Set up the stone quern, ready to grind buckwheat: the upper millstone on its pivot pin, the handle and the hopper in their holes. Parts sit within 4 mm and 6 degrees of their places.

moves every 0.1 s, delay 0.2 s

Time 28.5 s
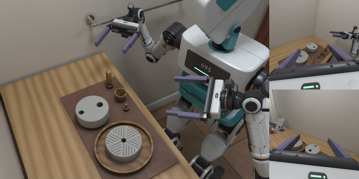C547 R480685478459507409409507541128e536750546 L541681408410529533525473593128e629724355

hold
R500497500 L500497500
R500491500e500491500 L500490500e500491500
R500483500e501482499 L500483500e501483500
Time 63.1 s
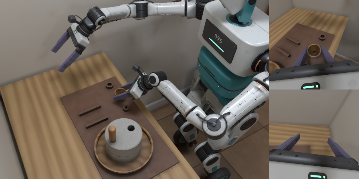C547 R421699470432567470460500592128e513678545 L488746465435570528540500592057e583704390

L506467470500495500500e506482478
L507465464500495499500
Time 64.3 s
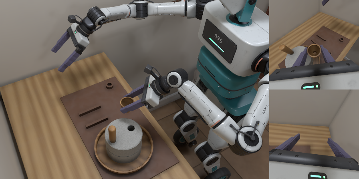C547 R421699470432567470460500592128e513678545 L499710417430570510514500599057e600686364

L504512478
L501509490499499500500
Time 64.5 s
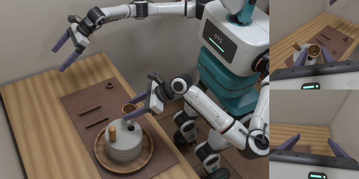C547 R421699470432567470460500592128e513678545 L501709407429570508510500599057e606686360

hold
hold
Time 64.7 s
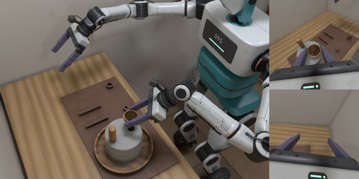C547 R421699470432567470460500592128e513678545 L502711402429570506509500600057e610686358

hold
L501505500
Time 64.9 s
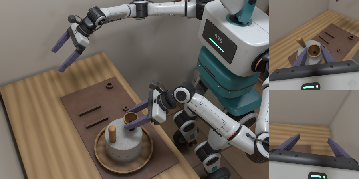C547 R421699470432567470460500592128e513678545 L502712401429570506508500600057e611686358

L501510500
L500512500
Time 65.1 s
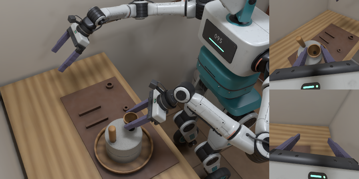C547 R421699470432567470460500592128e513678545 L502712401429570506508500600057e610686358

L500512501
L500513500
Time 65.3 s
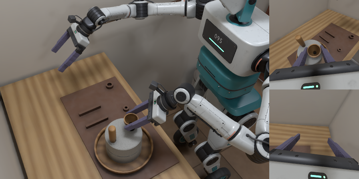C547 R421699470432567470460500592128e513678545 L502715401429570505508500600057e611687358

L500512500
L500507500
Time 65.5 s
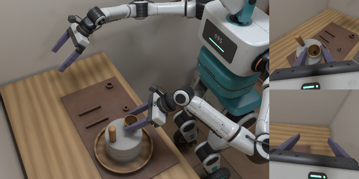C547 R421699470432567470460500592128e513678545 L502718401429570506508500600057e612689359

hold
hold
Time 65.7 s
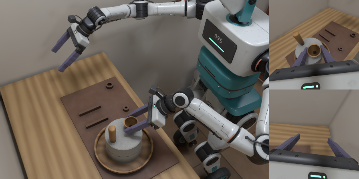C547 R421698470432567470460500592128e513678545 L502720401429570506508500600057e612689359

L500502500500500499527
L500501500
L500500500
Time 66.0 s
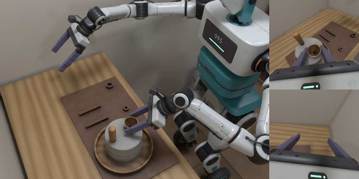C547 R421698470432567470460500592128e513678545 L502720401429570506508500600057e612689359

hold
hold
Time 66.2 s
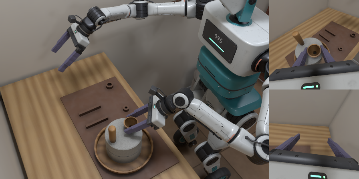C547 R421699470432567470460500592128e513678545 L502720401429570506508500600057e612689359

hold
hold
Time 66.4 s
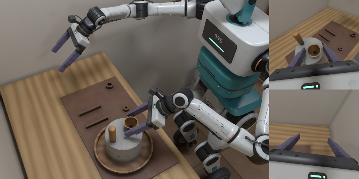C547 R421699470432567470460500592128e513678545 L502720401429571506508500600084e612689359

hold
L507493499
L514484499
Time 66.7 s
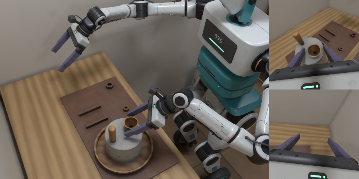C547 R421699470432567470460500592128e513678545 L502720401429571506508500600084e612689359

L521473498
L526466497
